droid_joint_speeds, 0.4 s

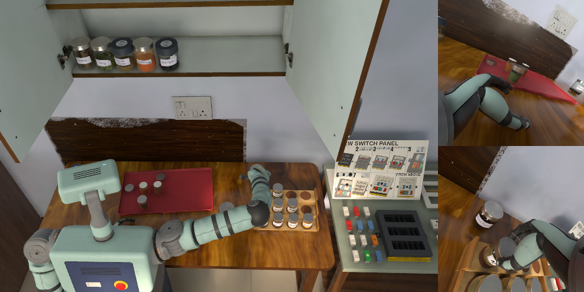R joints 94 105 -106 93 85 -41 63, 512 -577 863, 0 0 -100, 88 -48 -1, 40, tips 12 12 105, 18 65 105, 3 66 105. L joints -21 2 -21 126 52 -36 34, 347 32 748, 24 -91 -34, -97 -26 0, 66, tips 13 0 104, 18 -78 106, 4 -78 106. Torso joints 167. Base. Camera -562 -459 2267, 68 5 -73, 3 -100 -4

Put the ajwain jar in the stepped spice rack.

[-0.08, -0.06, -0.03, -0.03, -0.11, 0.11, 0.07, 0.44, -0.002, -0.036, 0.004, 0.002, 0.024, 0.002, -0.001, 0.017, 0.002, 0.00, 0.00, 0.00, 0.00, 0.00, 0.00, 0.00, 0.18, 0.000, 0.000, 0.000, 0.000, 0.000, 0.000, 0.000, 0.000, 0.000, 0.000, 0.000, 0.000, 0.000]
